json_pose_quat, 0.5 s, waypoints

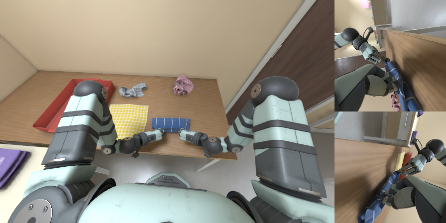R 401 -65 52, 74 6 -67, -11 99 -2, 0, tips 13 31 106, 20 40 105, 5 41 106, -9 36 47. L 389 79 52, 74 -5 -67, -4 99 -12, 0, tips 14 -35 105, 21 -43 106, 5 -39 104, -8 -36 47. Base. Head 5 55. Camera 126 6 639, 57 5 -82, 9 -100 0
{"right": {"position": [0.401, -0.065, 0.052], "rotation": [0.407, -0.054, 0.912, 0.011], "gripper": 0.000, "thumb": [0.013, 0.031, 0.106], "index": [0.020, 0.040, 0.105], "middle": [0.005, 0.041, 0.106], "ring": [-0.009, 0.036, 0.047]}, "left": {"position": [0.389, 0.079, 0.052], "rotation": [0.406, -0.042, 0.912, -0.046], "gripper": 0.000, "thumb": [0.014, -0.035, 0.105], "index": [0.021, -0.043, 0.106], "middle": [0.005, -0.039, 0.104], "ring": [-0.008, -0.036, 0.047]}, "base": [0.000, 0.000, 0.000], "head": [0.088, 0.961]}

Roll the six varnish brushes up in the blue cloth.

{"right": {"position": [0.400, -0.071, 0.050], "rotation": [0.397, -0.054, 0.916, 0.011], "gripper": 0.033, "thumb": [0.013, 0.015, 0.104], "index": [0.020, 0.061, 0.105], "middle": [0.005, 0.062, 0.105], "ring": [-0.009, 0.034, 0.055]}, "left": {"position": [0.387, 0.085, 0.051], "rotation": [0.399, -0.043, 0.915, -0.046], "gripper": 0.035, "thumb": [0.012, -0.015, 0.105], "index": [0.020, -0.062, 0.106], "middle": [0.005, -0.064, 0.105], "ring": [-0.008, -0.034, 0.055]}}
